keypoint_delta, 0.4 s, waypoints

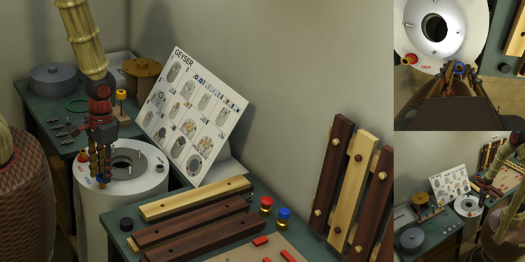R -201 913 1191, 0 100 0, 65 0 -76, 33. Base. Camera 986, 4 54 84, 100 -7 0

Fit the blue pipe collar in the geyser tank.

R500515500503499498497499504 B500500500
